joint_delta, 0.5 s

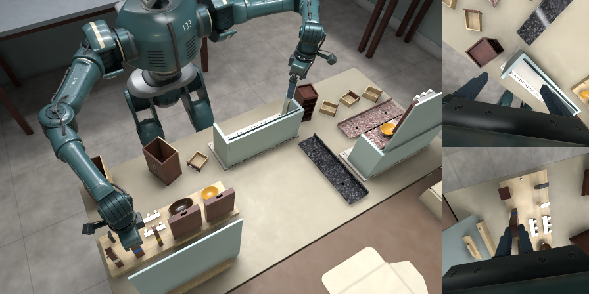R joints 93 38 -101 53 -83 84 -76, 599 -353 144, 0 0 -100, -100 0 0, 15. L joints 106 75 -93 113 100 -100 69, 386 352 250, 0 -2 -100, 50 -86 1, 110. Torso joints 381. Base. Camera 1005 -293 1039, -52 28 -81, 48 88 0

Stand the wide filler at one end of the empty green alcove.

R558529483581516531548494 L499501500501499501500500 B500500500
